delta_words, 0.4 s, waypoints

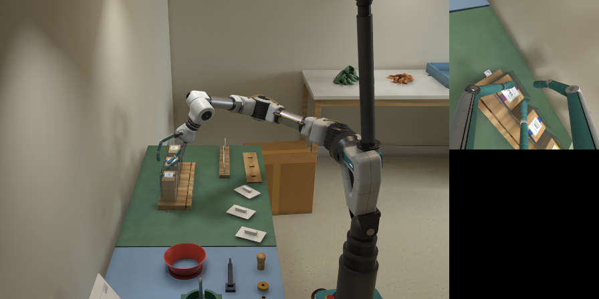R -256 964 1907, -57 82 2, -38 -28 88, 46, tips 0 -30 200, 26 15 199, -26 14 200. Base. Camera 1156, 0 43 90, 100 0 0

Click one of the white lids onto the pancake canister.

R right 142 down 23 near 32 tipnear 4 ccw 26 tipleft 1 open 25t500488500i511506500m489506500 B500500500
